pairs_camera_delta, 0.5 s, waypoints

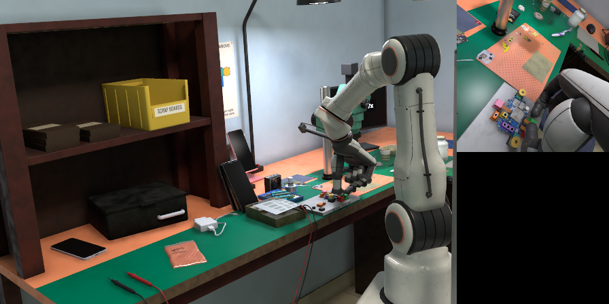R 357 137 1701, -6 99 13, 72 -5 70, 3, tips 24 49 155, 26 84 157, 10 64 89, -15 61 80, -31 60 72. Camera 560, -8 -97 -22

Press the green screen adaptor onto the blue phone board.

position x=-1 y=-15 z=-3 rotation rx=+2.7 ry=+13.4 rz=+0.0 grip=-1 thumb thumb_x=+0 thumb_y=-1 thumb_z=+0 index index_x=+0 index_y=+0 index_z=+0 middle middle_x=+0 middle_y=-3 middle_z=+11 ring ring_x=+1 ring_y=-2 ring_z=+6 little little_x=+1 little_y=-4 little_z=+7
